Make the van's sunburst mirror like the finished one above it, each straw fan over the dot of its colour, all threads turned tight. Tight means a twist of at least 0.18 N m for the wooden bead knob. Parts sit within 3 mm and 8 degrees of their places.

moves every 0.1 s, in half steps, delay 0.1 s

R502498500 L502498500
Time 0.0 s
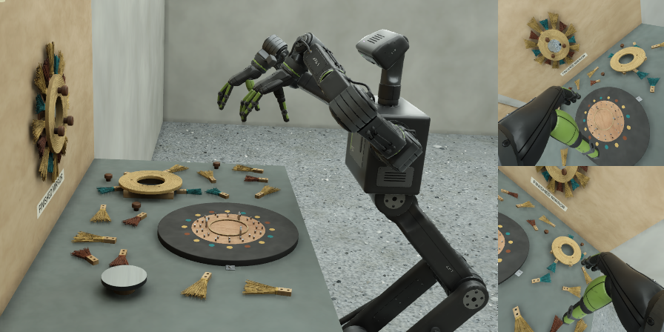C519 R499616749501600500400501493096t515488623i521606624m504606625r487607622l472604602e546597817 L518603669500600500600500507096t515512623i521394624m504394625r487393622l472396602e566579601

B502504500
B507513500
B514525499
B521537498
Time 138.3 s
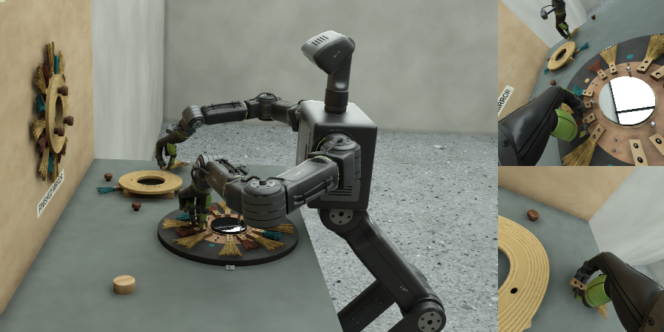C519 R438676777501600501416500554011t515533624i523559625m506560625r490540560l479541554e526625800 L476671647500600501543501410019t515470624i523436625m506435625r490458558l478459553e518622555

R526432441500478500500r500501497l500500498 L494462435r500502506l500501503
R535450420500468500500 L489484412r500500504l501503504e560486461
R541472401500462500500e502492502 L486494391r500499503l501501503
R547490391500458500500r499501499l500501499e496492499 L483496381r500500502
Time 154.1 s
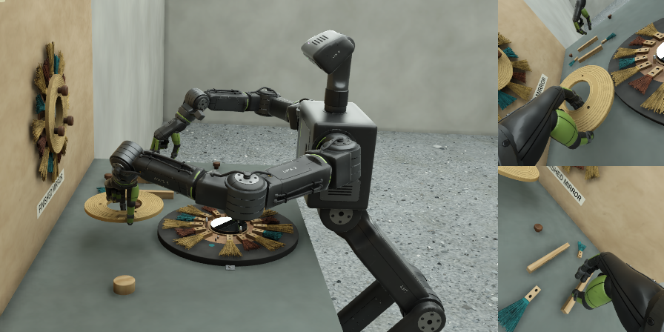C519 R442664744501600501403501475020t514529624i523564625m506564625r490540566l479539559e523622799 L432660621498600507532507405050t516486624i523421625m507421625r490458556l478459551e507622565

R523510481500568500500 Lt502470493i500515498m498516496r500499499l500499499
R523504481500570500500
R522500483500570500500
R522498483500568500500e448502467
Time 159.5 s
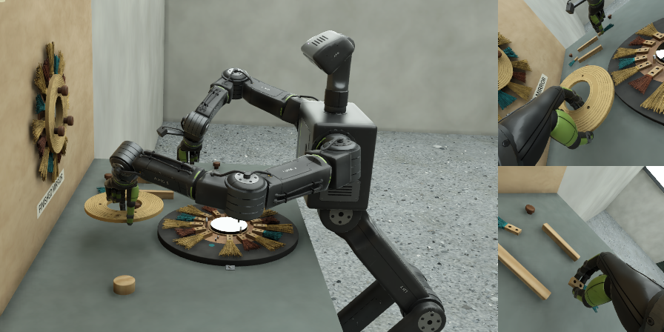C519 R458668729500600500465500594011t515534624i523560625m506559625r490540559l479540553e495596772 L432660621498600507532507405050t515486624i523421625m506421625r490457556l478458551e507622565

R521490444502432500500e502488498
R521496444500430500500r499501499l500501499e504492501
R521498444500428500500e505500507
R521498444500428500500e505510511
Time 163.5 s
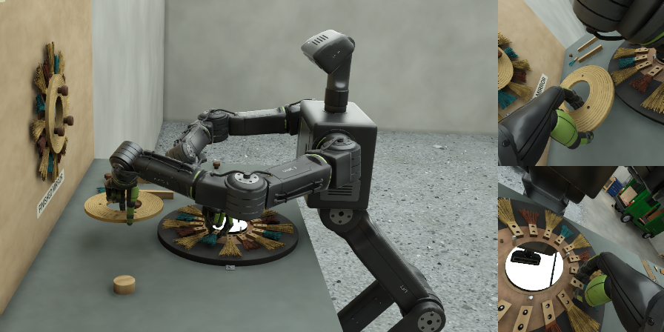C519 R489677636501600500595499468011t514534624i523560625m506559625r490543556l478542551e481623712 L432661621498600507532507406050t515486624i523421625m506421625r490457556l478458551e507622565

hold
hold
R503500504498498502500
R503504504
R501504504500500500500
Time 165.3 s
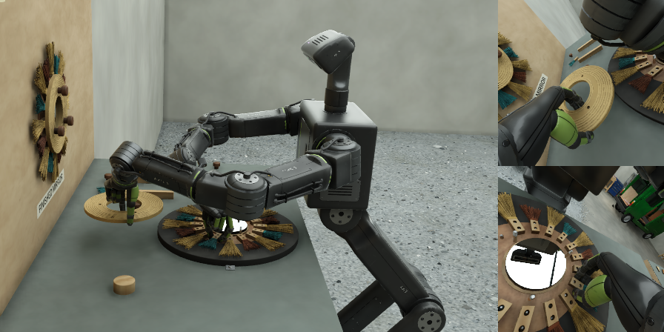C519 R490680636500600500595500468015t515531624i523562625m506561625r490543556l478542551e481625712 L432661621498600507532507406050t516486624i523421625m506421625r490457556l478458551e507622565

hold
R504488503m500502500
R504474503
R499450506500504500500m500502500r500499502l500499501 Lt501470493
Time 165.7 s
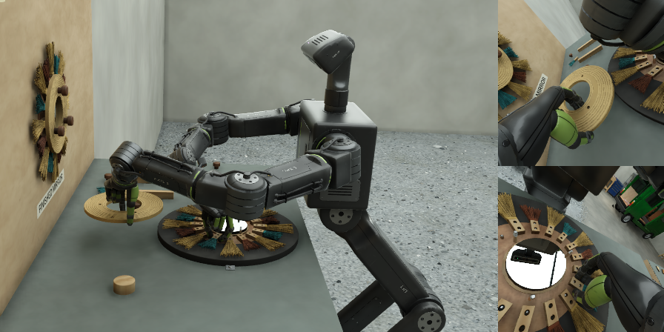C519 R490678636500600500595500468018t515530624i523563625m506563625r490543556l478542551e481624712 L432661621498600507532507406050t516486624i523421625m506421625r490457556l478458551e507622565

R492432513500512500500t500499500i501501500r500497503l500500503e493462519
R482440526500526500500r500499505l500499504e491462541
R471462537500540500500r500499503l501497504
R460482547498554500500r500501505l501498505
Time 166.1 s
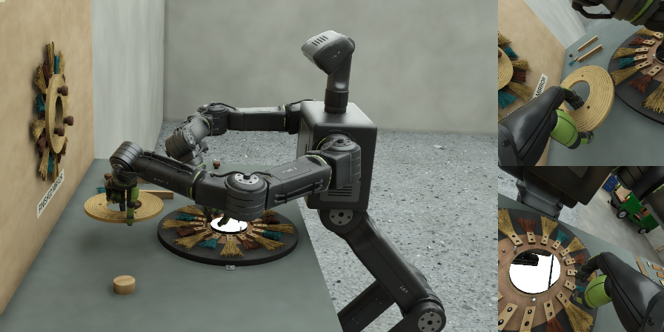C519 R487667640500600500589500455020t514530624i524564625m506565625r490541560l478541554e479617721 L432661621498600507532507406050t515486624i523421625m506421625r490457556l478458551e507622565

R450492556498564500500r500499505
R447498562498568500500r500499505e505490600
R447498562500570500500l500500502e512480594
R450498560500570500500e518482591
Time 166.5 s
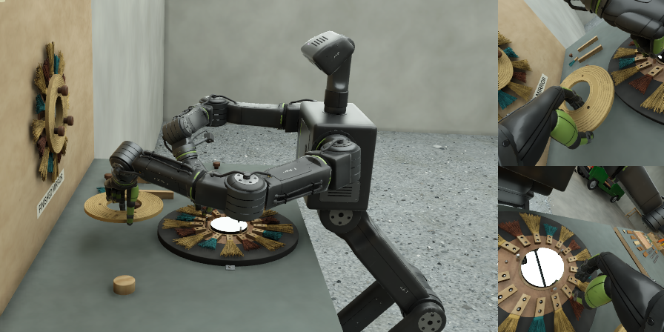C519 R476666651500600499559499419020t514530624i524564625m506565625r490540565l479539559e480615743 L432660621498600507532507406050t515486624i523421625m506421625r490457556l478458551e507622565

R450498560500568500500e522482582
R448498560500568500500e525478574
R448498560500570500500e528470566
R448498560500570500500
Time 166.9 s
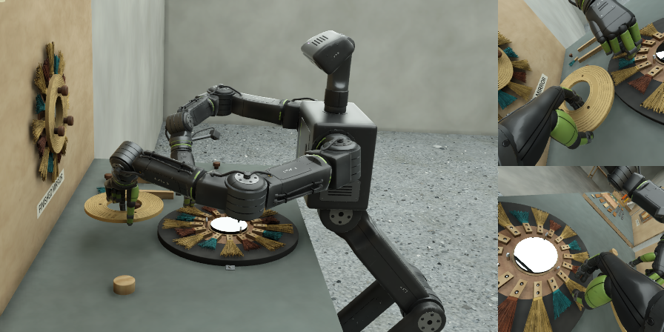C519 R463666666500600500504500400020t514530624i524564625m506565625r490540566l478539560e486609760 L432660621498600507532507406050t515486624i523421625m506421625r490457556l478458551e507622565

R447498562500570500500
R448496560500570502500
R450498560500570500500
R450498560500570500500
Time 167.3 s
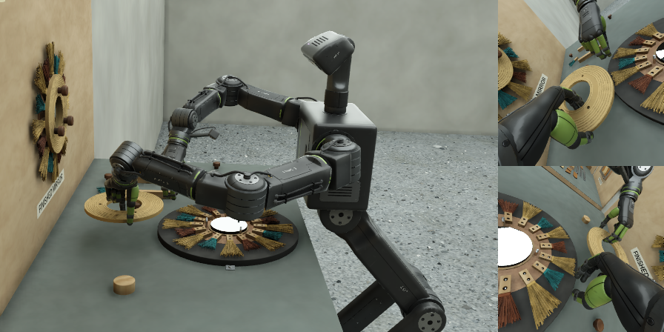C519 R453666677499600500460499408020t514530624i524564625m506565625r490540566l478539560e492604769 L432660621498600507532507406050t515486624i523421625m506421625r490457556l478458551e507622565

R448498560500570500500
R448496558500570500500e509484509
R448498558500570500500e504488503
R448496558500570502500e500492498
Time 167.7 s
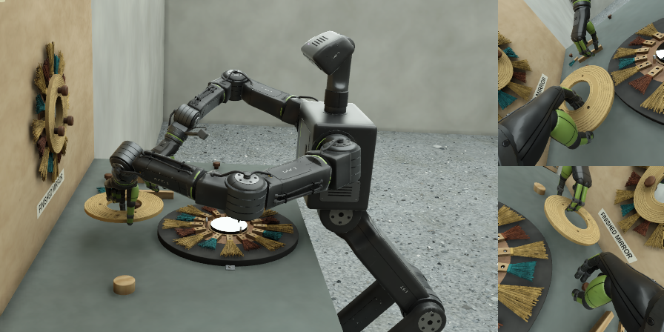C519 R441666690500600500420500440020t514530624i524564625m506565625r490540566l478539560e494600772 L432660621498600507532507406050t515486624i523421625m506421625r490457556l478458551e507622565

R448498560500570500500e495498491
R448496560500570500500e492500487
R448498558500570500500e487498478
R448498558500570500500e484496472
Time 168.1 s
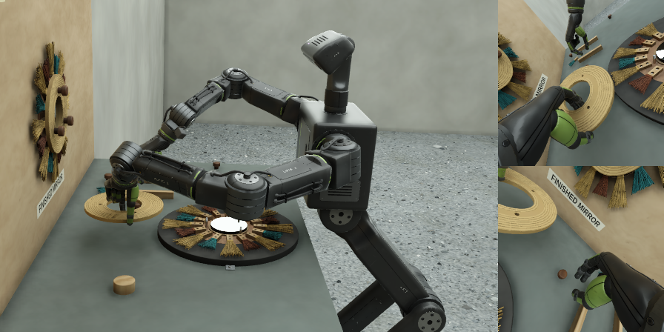C519 R430666703500600500401500488020t514530624i524564625m506565625r490540566l478539560e493600770 L432661621498600507532507406050t515486624i523421625m506421625r490457556l478458551e507622565

R448498558500570500500
R448498558500570500500
R450498558500570500500
R450498558500570500500
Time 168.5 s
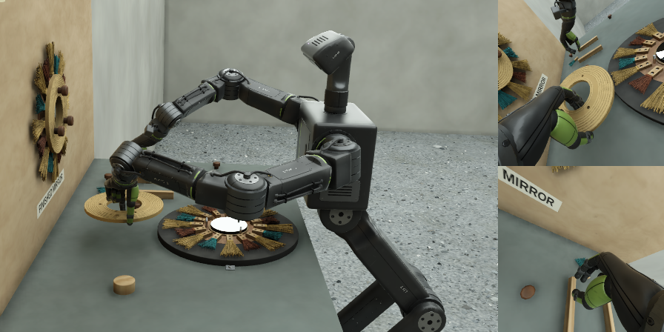C519 R418666716501600500408501540020t514530624i524564625m506565625r490540566l478539560e489601763 L432661621498600507532507406050t515486624i523421625m506421625r490457556l478458551e507622565

R450498558500568500500e473508444
R455512553500562500500
R462528543502552502500
R474548531502536500500
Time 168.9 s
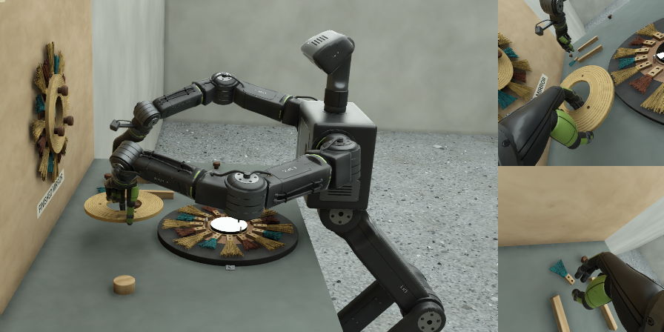C519 R407668728501600500438501578020t514530624i524564625m506565625r490540566l478539560e483605752 L432660621498600507532507406050t515486624i523421625m506421625r490457556l478458551e507622565

R483556520500522500500
R493548509500512502500
R499534504
R504518501
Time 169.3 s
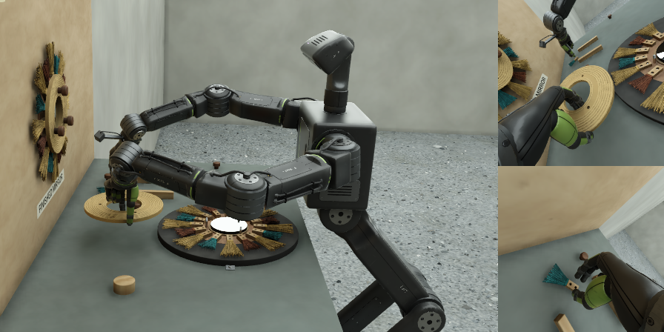C519 R404679731501600500451500587020t514530624i524564625m506565625r490540566l478539560e481612747 L432661621498600507532507406050t515486624i523421625m506421625r490457556l478458551e507622565

R504508501
hold
hold
R502498500
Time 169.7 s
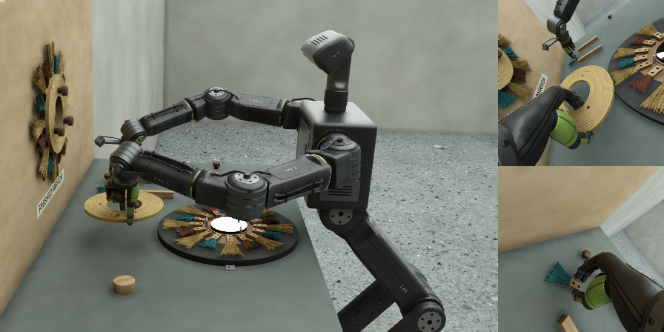C519 R404681731500600500450500587020t514530624i524564625m506565625r490540566l478539560e481613747 L432661621498600507532507406050t515486624i523421625m506421625r490457556l478458551e507622565

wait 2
R499500504
R495504505500500498500
R497508506
R502512502
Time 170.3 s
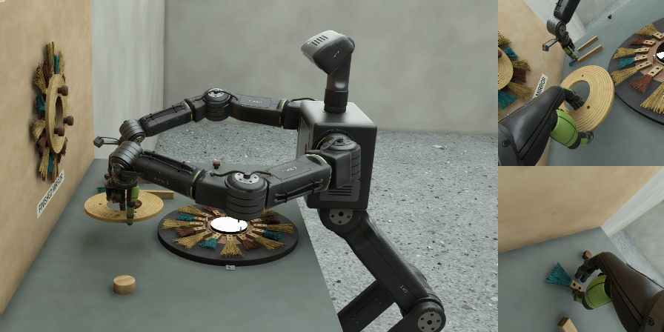C519 R403682732501600500450501587020t514530624i524564625m506565625r490540566l478539560e481614746 L432661621498600507532507406050t515486624i523421625m506421625r490457556l478458551e507622565

R502512502
R502510500
R502506500
hold
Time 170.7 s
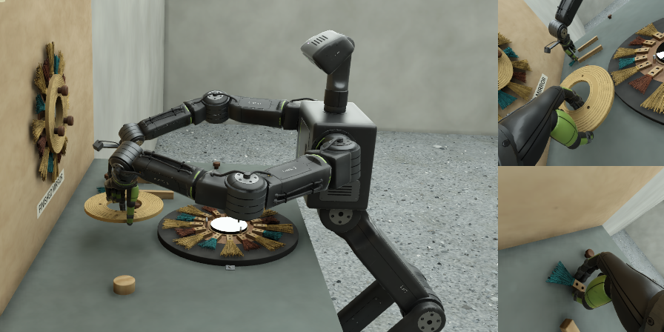C519 R403685732501600500450500587020t514530624i524564625m506565625r490540566l478539560e481616745 L432661621498600507532507406050t515486624i523421625m506421625r490457556l478458551e507622565

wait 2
Rt501504500i500496500m500495500
hold
Ri500496500m500495500
Rt500498500i500495500
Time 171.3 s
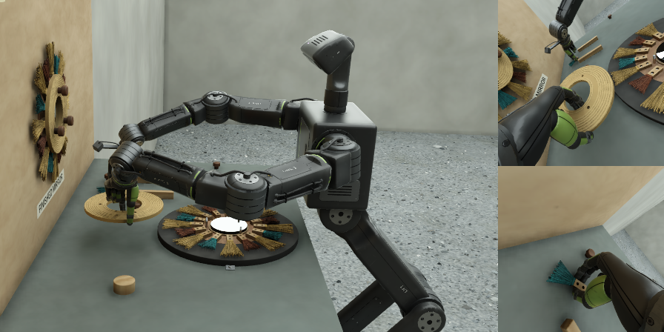C519 R403685732501600500450500587014t515532624i524561625m506561626r490540566l478539560e481616745 L432661621498600507532507406050t515486624i523421625m506421625r490457556l478458551e507622565

Rt500503499i499498499m500498499
Rt501511497i499496499m500496498r500500498l501500498
Rt502518495i499495498m499493497r500500497
Rt502517495i499494498l501500497
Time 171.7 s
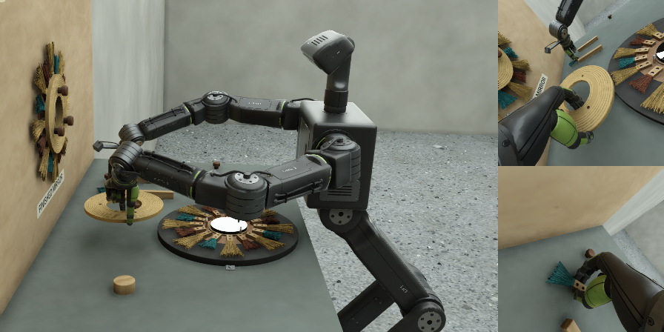C519 R403685732501600500450500587012t515533624i524560625m506560625r490540565l479539558e481616745 L432661621498600507532507406050t515486624i523421625m506421625r490457556l478458551e507622565

R504492501t501516495i499492498m499492497r500500497l501500497
R504480501i499492497r500500497
R504462501r500500497l501500498e502478500
R510440499500492500500r500500497l500500498e504460513
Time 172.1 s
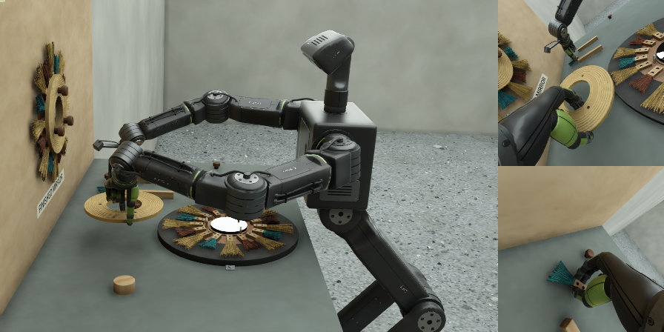C519 R403683732501600500450500587011t515534624i524560625m506560625r490540562l479539556e481613746 L432661621498600507532507406050t515486624i523421625m506421625r490457556l478458551e507622565

R521428495500482500500
R534430488500468500500r500501497l500500498
R545446480500454500500
R556466475500440500500
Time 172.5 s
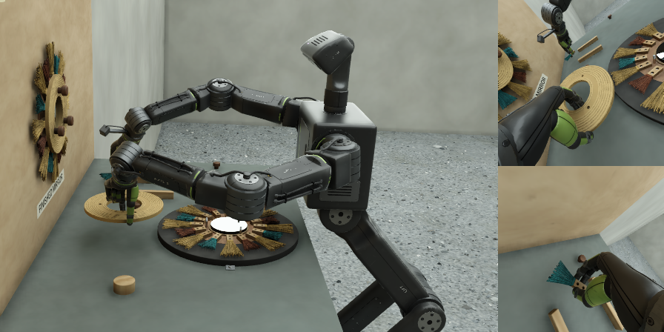C519 R408669729501600501436500577011t515534624i524560625m506560625r490540559l479539553e486603757 L432660621498600507532507406050t515486624i523421625m506421625r490457556l478458551e507622565

R564484470500434500500r499501498l500501499e539478572
R567494468500430500500e539488568
R567498468500430500500e538498562
R565500468500430500500r500502499l500501499e539502558
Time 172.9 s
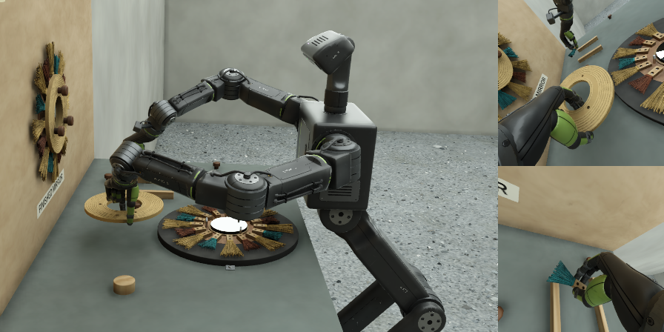C519 R421666723500600501407500536011t515534624i524560625m506560625r490541557l478540552e494600772 L432660621498600507532507406050t515486624i523421625m506421625r490457556l478458551e507622565

R565500468500430500500e538504551
R567498468498432500500e536506545
R567498468498432498500e535508541
R564498470500430498500e530510534
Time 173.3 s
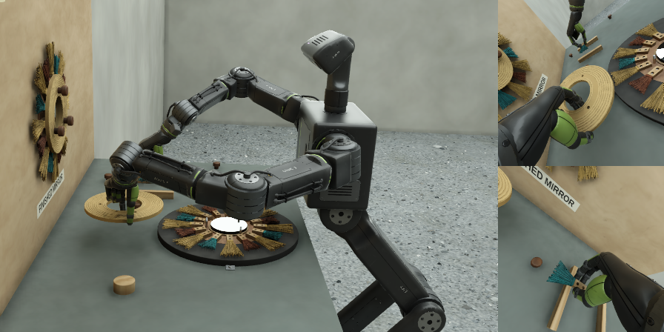C519 R435666716500600501401500486011t515534624i524560625m506560625r490543556l478541551e503601782 L432661621498600507532507406050t515486624i523421625m506421625r490457556l478458551e507622565

R565498468500430500500e527506528
R565500468500430500500e521504521
R565500468500430500500e516506516
R565498468500430500500 L502496500
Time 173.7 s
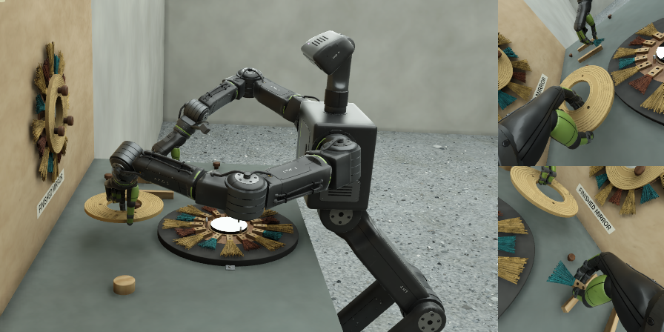C519 R448666709499600501422500438011t515534624i524560625m506560625r490543556l478541551e508602787 L432661621498600507532507406050t515486624i523421625m506421625r490457556l478458551e507622565

R565500468500430498500
R567500468500430498500
R565498468500430500500
R565498468500430500500
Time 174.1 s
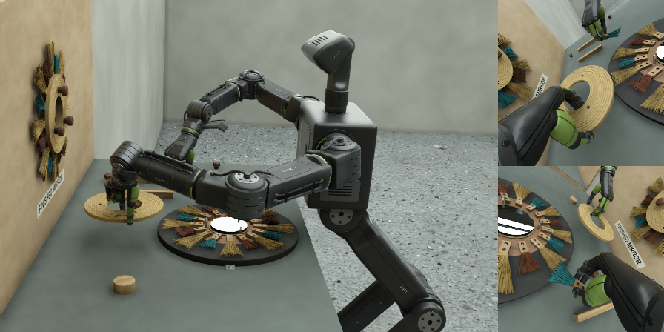C519 R462666701499600500463500407011t515534624i524560625m506560625r490543556l478541551e507605788 L432661621498600507532507406050t515486624i523421625m506421625r490457556l478458551e507622565

R565500468500430498500e476512481
R567500468500430498500e471508474
R565498468500430500500e468510470
R565498468500430500500e464512465
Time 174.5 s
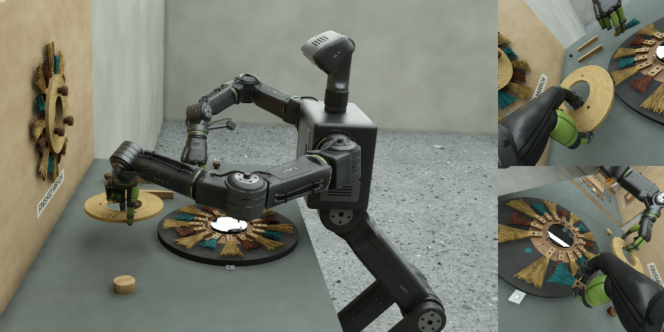C519 R476666694500600499514499401011t515534624i524560625m506560625r490543556l478541551e502607783 L432660621498600507532507406050t515486624i523421625m506421625r490457556l478458551e507622565

R567500468500430500500e460510454
R567500468500430500500e457508446
R565498468500430498500e455504440
R565498468500430498500
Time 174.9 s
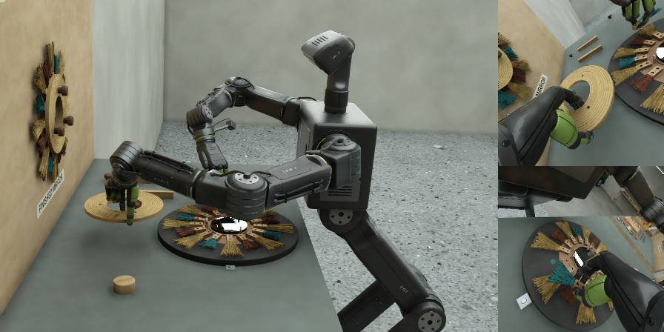C519 R490666687500600499562499421011t515534624i524560625m506560625r490543556l478541551e493609773 L432660621498600507532507406050t515486624i523421625m506421625r490457556l478458551e507622565

R562500470500434500500
R554500473500444500500
R543510479500456500500
R530534488500470500500e481518459
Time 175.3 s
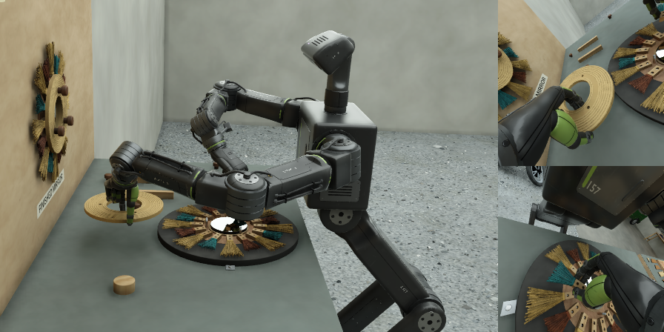C519 R502666681501600499590499457011t515534624i524560625m506560625r490543556l478541551e486611760 L432661621498600507532507406050t515486624i523421625m506421625r490457556l478458551e507622565

R517550494500482500500e488524472
R506542499e494520485
R502528502
R502514502
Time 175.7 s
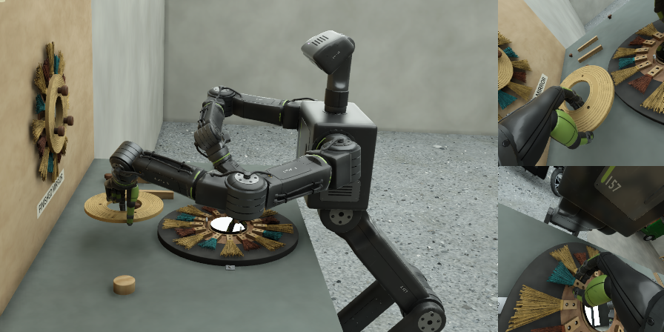C519 R504675679501600500595499468011t515534624i524560625m506560625r490543556l478541551e484615756 L432661621498600507532507406050t515486624i523421625m506421625r490457556l478458551e507623565

R502504502
hold
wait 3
R502500502
R504500503502500500500
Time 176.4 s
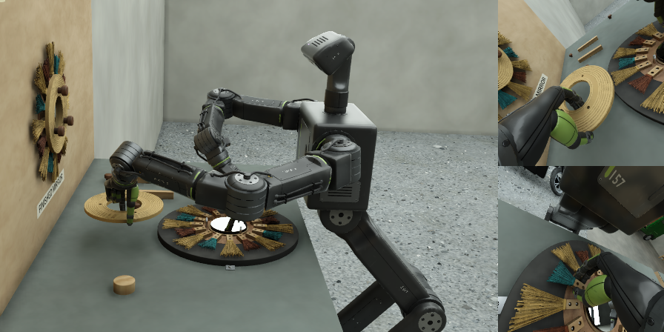C519 R504676679501600499595499467011t515534624i524560625m506560625r490543556l478541551e484615757 L432661621498600507532507406050t515486624i523421625m506421625r490457556l478458551e507622565

R504502503
R502504502
R502506502
R502508502
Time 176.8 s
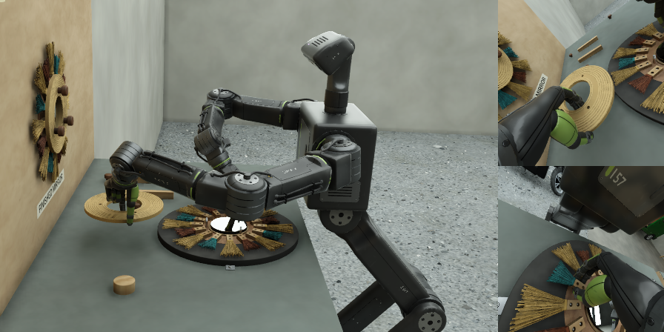C519 R505677680501600500595499467011t515534624i524560625m506560625r490543556l478541551e484616756 L432661621498600507532507406050t515486624i523421625m506421625r490457556l478458551e507622565

R502510502
R502510500
R502506500
R502498502
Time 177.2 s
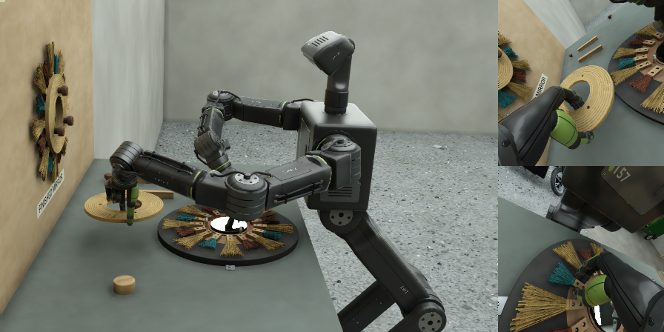C519 R505679680501600500595499467011t515533624i524559625m506559625r490543556l478541551e484617756 L432661621498600507532507406050t515486624i523421625m506421625r490457556l478458551e507622565

hold
hold
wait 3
Rt501514496i498493498m500493497l500501500
Rt500506498i499497499m500497499
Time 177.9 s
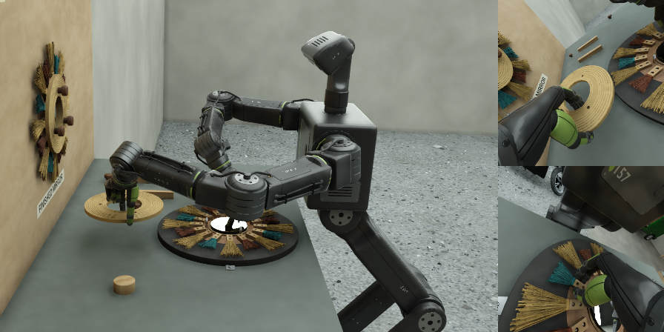C519 R505679680501600500595499467011t515533624i524560625m506559625r490543556l478541551e484617756 L432661621498600507532507406050t515486624i523421625m506421625r490457556l478458551e507622565

Rt500499500i500501500m500501500l500499500
Rt500497500i501503500m500503500l500499500
Rt500497500i501503500m500504500
Rm500503500
